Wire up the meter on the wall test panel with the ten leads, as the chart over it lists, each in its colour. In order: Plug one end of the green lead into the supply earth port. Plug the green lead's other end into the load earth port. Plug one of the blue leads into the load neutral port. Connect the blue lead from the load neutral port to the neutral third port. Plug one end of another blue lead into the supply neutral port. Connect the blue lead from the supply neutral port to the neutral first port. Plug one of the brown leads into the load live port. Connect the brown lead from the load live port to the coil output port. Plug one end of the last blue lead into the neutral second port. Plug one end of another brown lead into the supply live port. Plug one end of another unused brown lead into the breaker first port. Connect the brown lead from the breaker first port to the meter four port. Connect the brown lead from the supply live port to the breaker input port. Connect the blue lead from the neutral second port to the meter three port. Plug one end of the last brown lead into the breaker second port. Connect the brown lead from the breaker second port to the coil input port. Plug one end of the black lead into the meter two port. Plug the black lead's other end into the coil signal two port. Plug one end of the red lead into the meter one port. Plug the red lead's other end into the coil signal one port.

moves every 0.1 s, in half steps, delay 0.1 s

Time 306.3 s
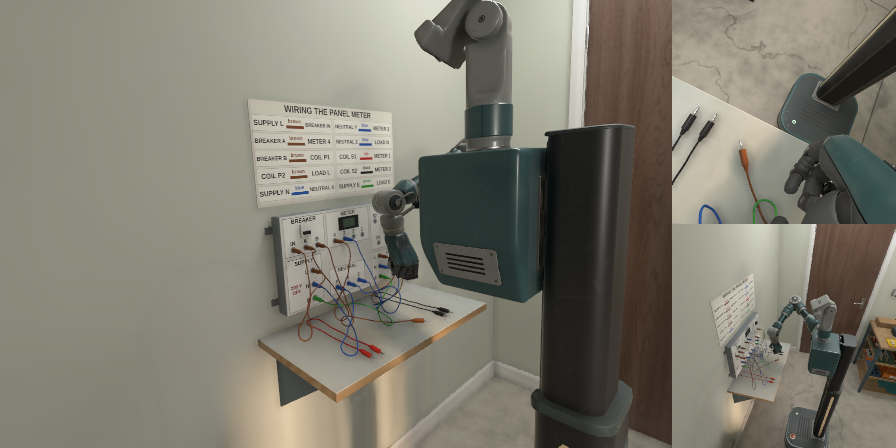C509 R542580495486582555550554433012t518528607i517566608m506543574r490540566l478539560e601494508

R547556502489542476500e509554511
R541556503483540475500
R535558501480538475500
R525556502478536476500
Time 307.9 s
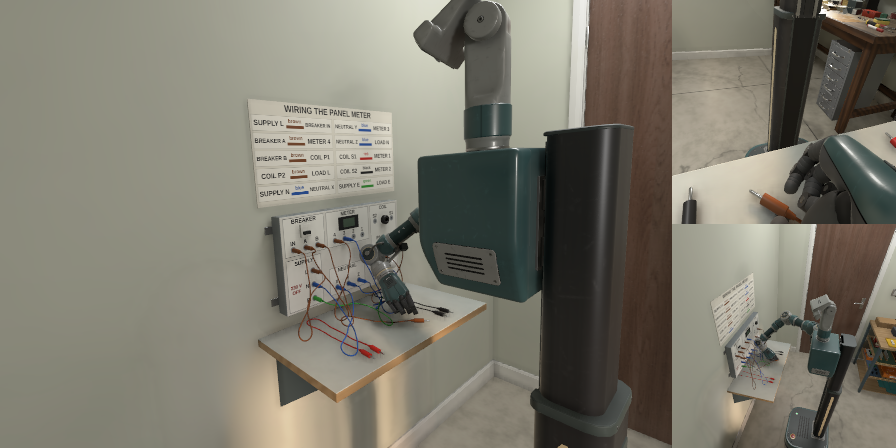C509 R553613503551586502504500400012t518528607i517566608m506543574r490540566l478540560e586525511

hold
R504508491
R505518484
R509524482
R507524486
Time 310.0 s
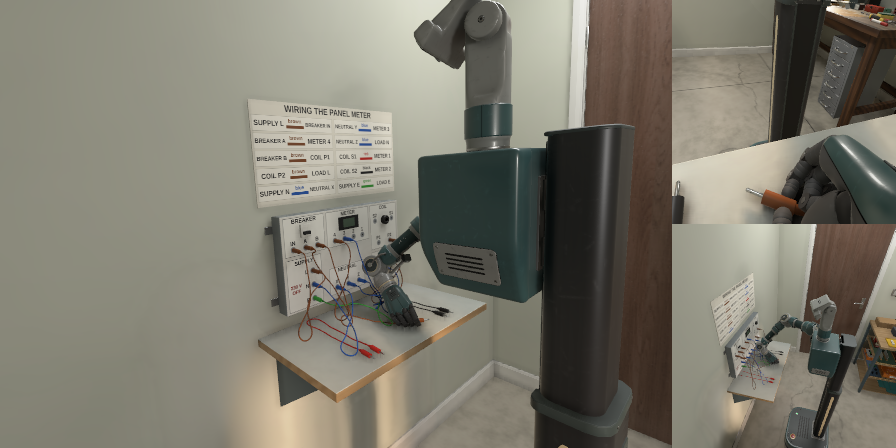C509 R554622500551586502505500400000t518535605i519557606m506544571r490540563l479540557e585530510

Rm500500497l500500498
Rm500500497r500500497l500500498
Rm500500497r500500497l500500498
R502500497t502519489i503482488m500500497l500501498
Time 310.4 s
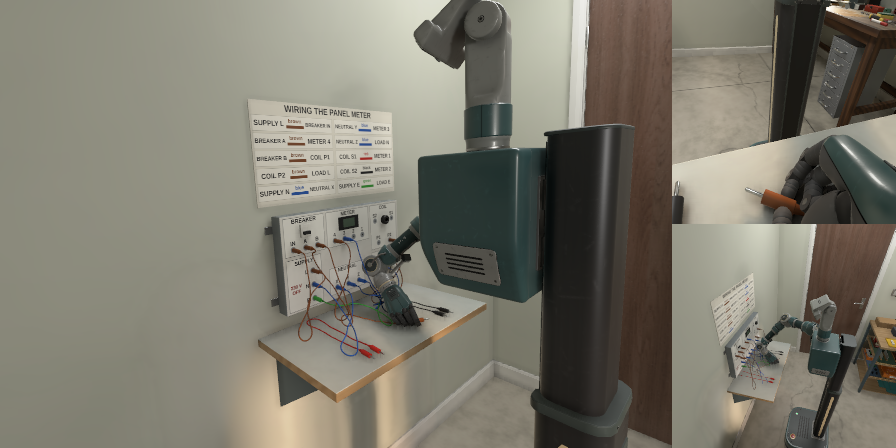C509 R554622500551586503505500400000t518536605i519557607m506544567r491540560l479540554e585530510

R502492497t503520488i504480487m500500497r500501498l500501498
R502480497t503522487i504479486l500501498
R504472493t503521488i504480487m500501498r499501498
R508468488t502517491i503484490m500501498l500501498
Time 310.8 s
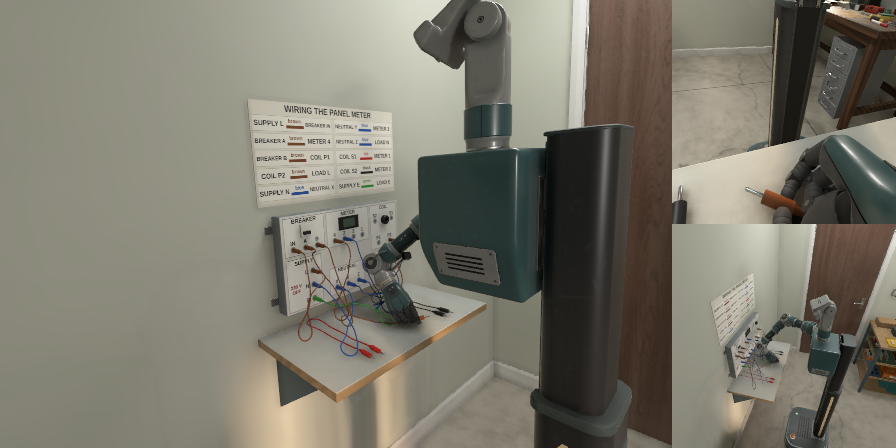C509 R555619500551586503505500400000t518536606i519557608m506544564r491541557l478541552e586529510

R511466483503496502500t502512494i503488493m500501498r500501498
R514466478507490504500t502510495i502490494l500501499e521466504
R515464481511482509500r500502499
R513458487515474514500
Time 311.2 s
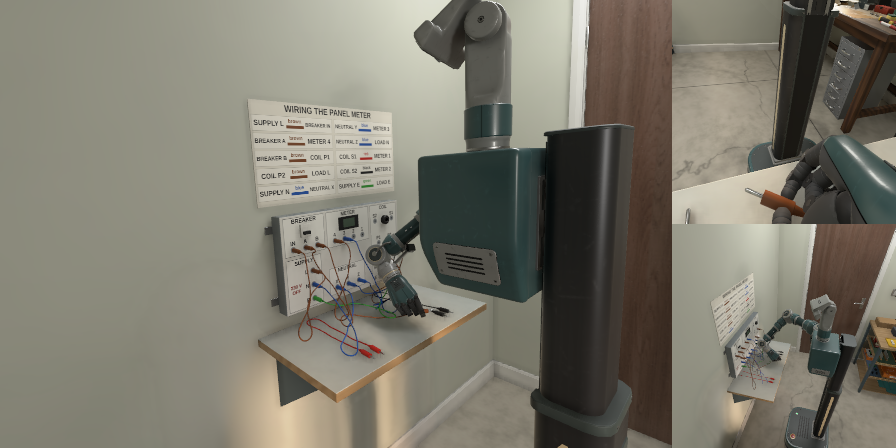C509 R558612497548587508510504401001t518535606i518557608m506545562r490542555l478542550e591523511

R509452497518464517500
R506448506517458518500e537474498
R502446516512452518500e538480496
R502448523510450514500
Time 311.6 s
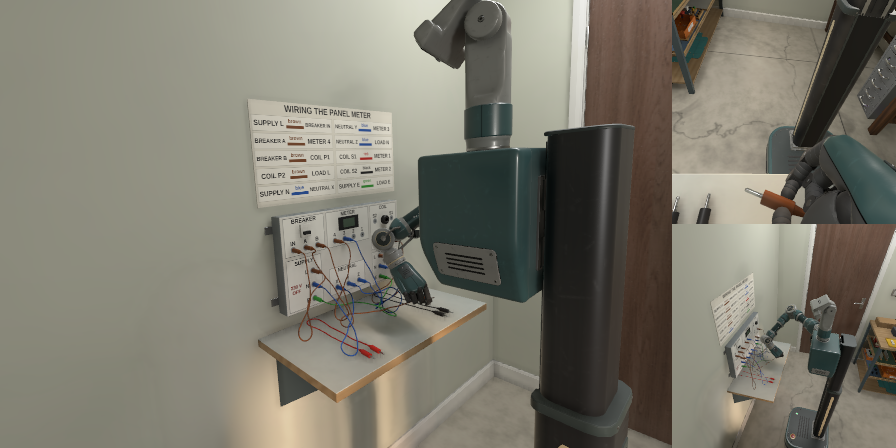C509 R558602498531590530536518408001t518535606i518557608m506545562r490543555l478542550e599514511

R501448527506448509500
R501450532503446507500
R500452536501446506500
R500454540502446501500
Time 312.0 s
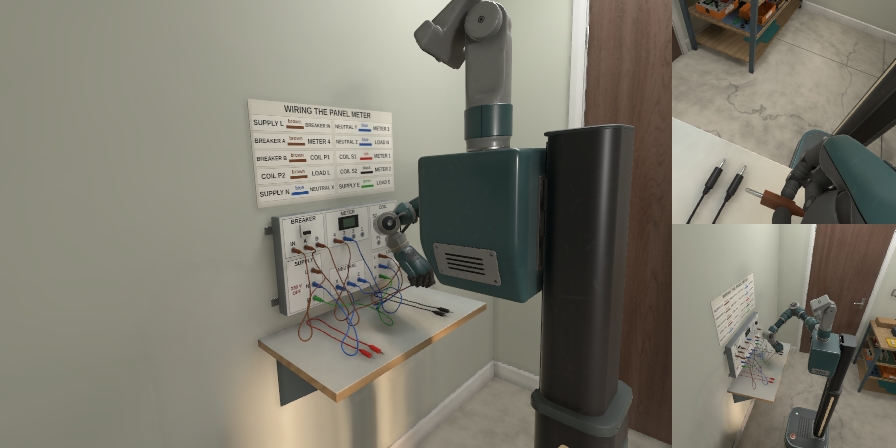C509 R558591505509591541567524430001t518535606i518557608m506545562r490543555l478542550e604508510

R497458544502446497500
R494462546502446494500e505474496
R493466548503448492500m500500501e501474496
R491468549504448491500t502510495r499500501
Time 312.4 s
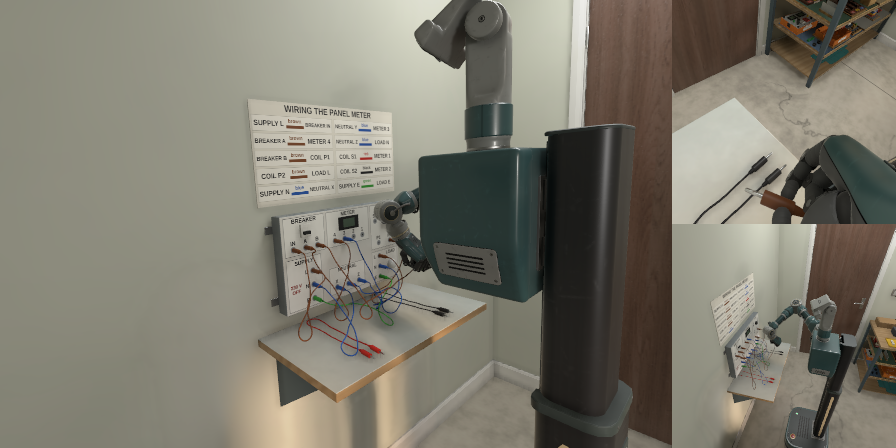C509 R556582516494591541590523462001t518535606i518557608m506545562r490543555l478542550e608503509

R488472552506448487500t502511495i503488493l500499501
R486476553507448486500t501510495i502489493
R482480553510448485500t502513494i503487492
R480482552512448486500t502515492i503485490
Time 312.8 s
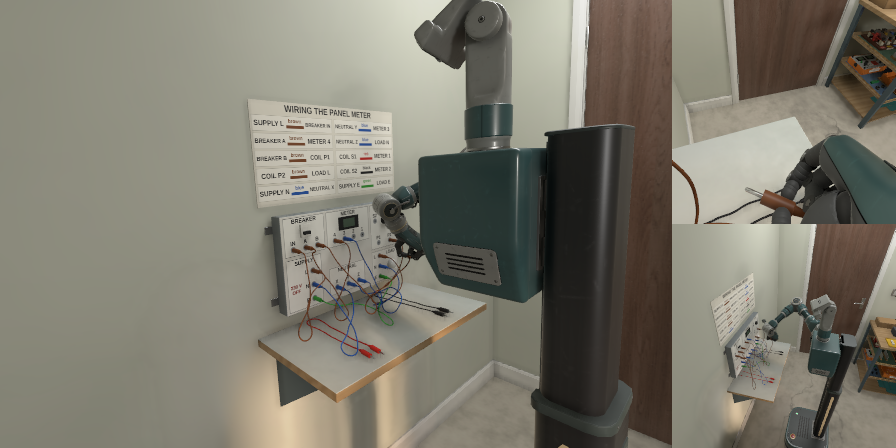C509 R553577528487590541599514501001t518535606i518557608m506545563r489543556l478542551e607499509

R478486552513450487500t503517490i504483488
R477488550515452488500t503519489i504482487
R476492547517454489500t503521487i504480484e512510500
R475494541515458491500t503522486i505479484e513522502
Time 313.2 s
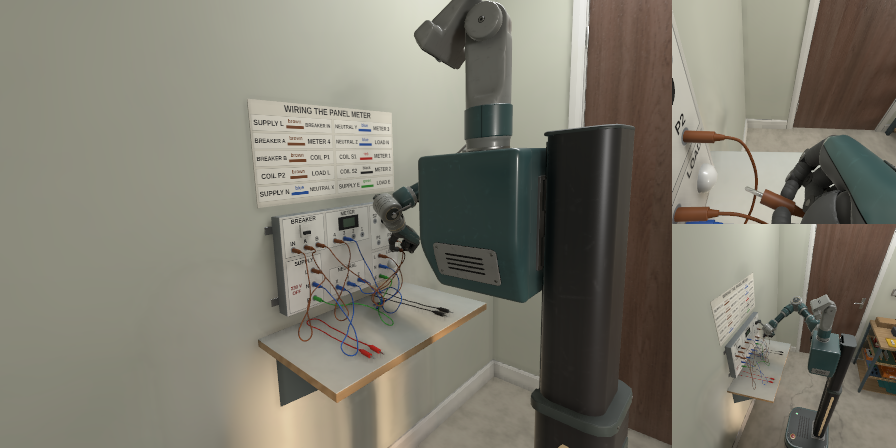C509 R548574540480588543593502538000t519536606i519557608m506545563r489543556l478542551e607497508

R480498535513466494500e516524501
R481498528512472496500e512518500
R485500519509478497500e512514500
R488500511507484497500t502518490i504482487m500500499r500501499l501501499e512516500
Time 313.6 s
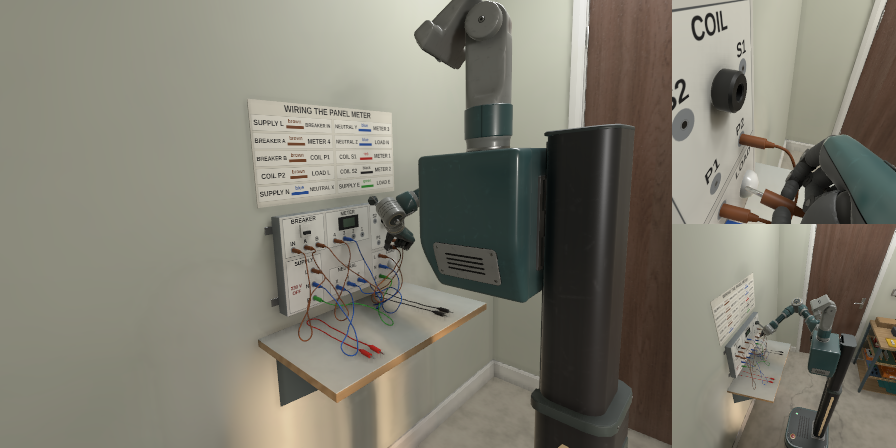C509 R543573548474585545580493559000t519536606i519557608m506545563r489543556l478542551e610501509

R494500506504492498500t502514493i503486490m500501498r500501498l500501499e504510501
R497498501502496501500t502510496i502489493
R499498497m500501500
Rm500500501r500500501
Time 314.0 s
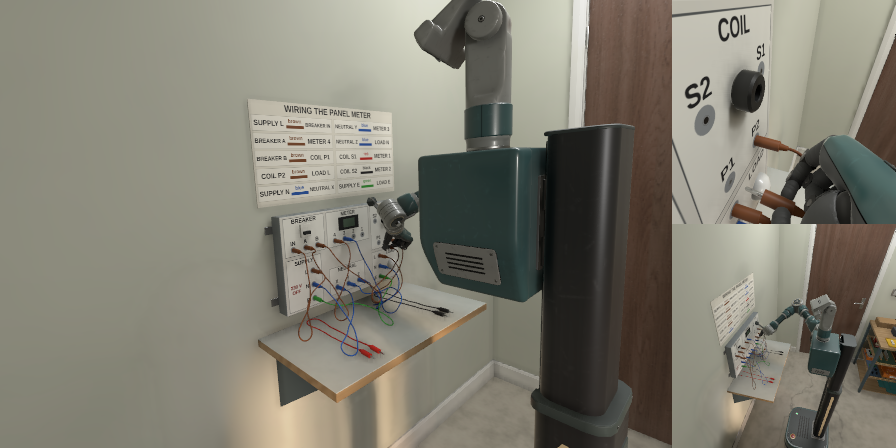C509 R542574549471585545576492564001t519535606i518557608m506546561r489544555l477543550e611503509

hold
hold
R497496501500496500500
R494494506500492500500
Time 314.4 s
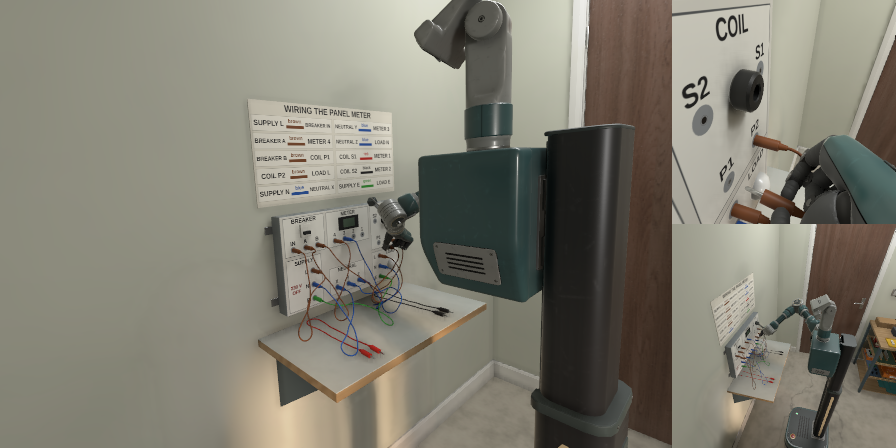C509 R542574549471585545576492564001t519535607i519557608m506546562r490543556l477543550e611503509

R495494508500492500500
R495494508500492500500
R495496504501494498500
hold
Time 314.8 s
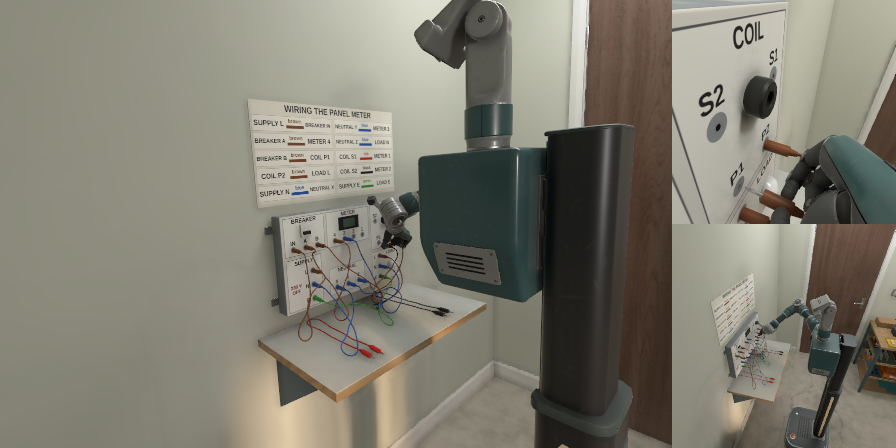C509 R541573551469585543572492569002t519535607i519557608m506546562r490543556l477543550e612503508

hold
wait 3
R499496497
hold
hold
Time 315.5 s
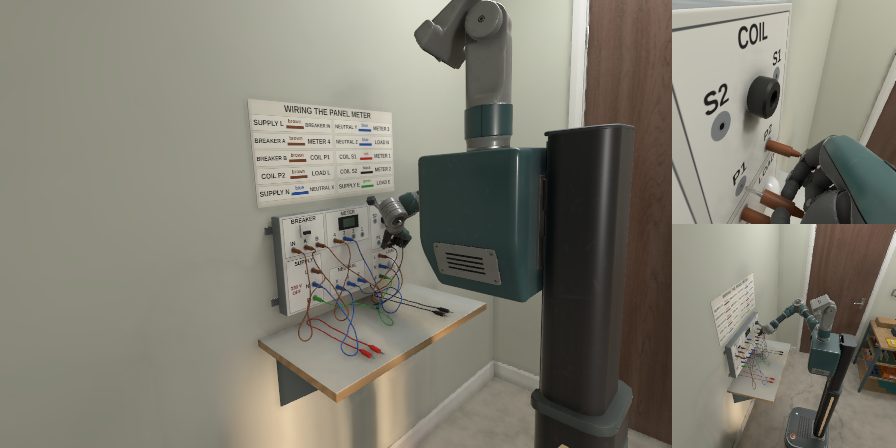C509 R540573551469585543572491569002t519535607i519557608m506546562r490543556l477543550e612502508

hold
R498500496
R497500498
R494498501
R495498504
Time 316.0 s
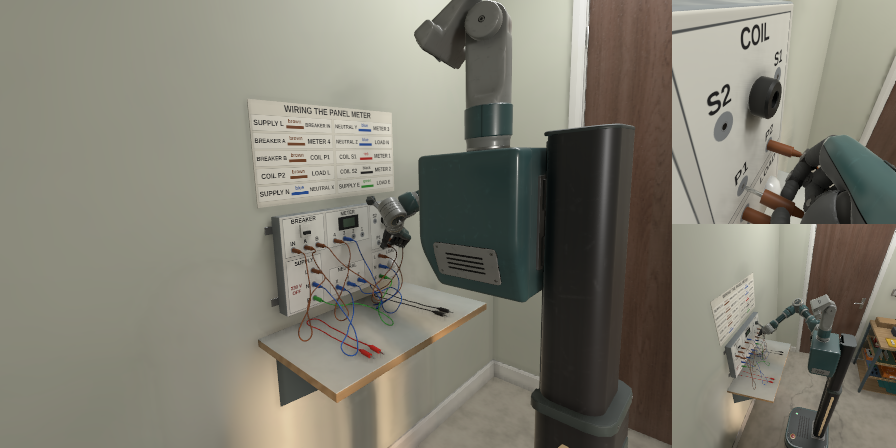C509 R540573552469585543572491569002t519535607i519557608m506546562r490543556l477543550e612502508

R495496504
R496492502
R494490501502500504500
R493492503507500507500
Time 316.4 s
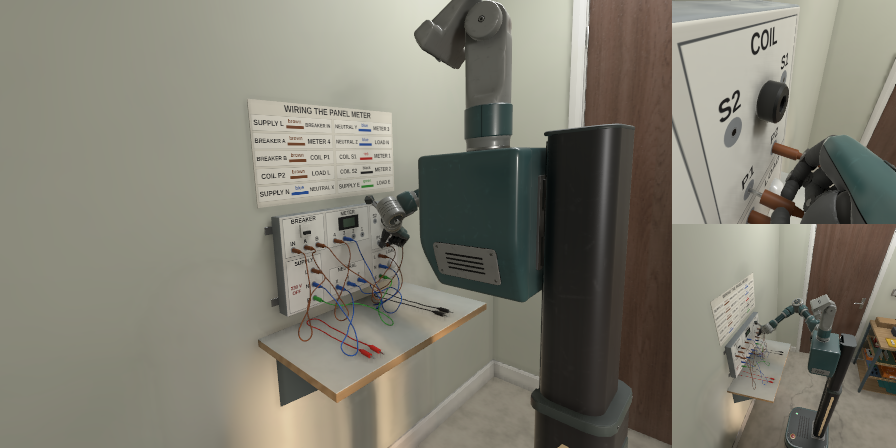C509 R539572553469585543572491569002t519535607i519557608m506546562r490543556l477543550e611502508

R491494506512500510500t502512494i503488492m500499501l501499501
R487496508514498512500t502514493i503486491
R487498508510498507500t503516491i504484488
R487498506505500503500t503519490i504482487
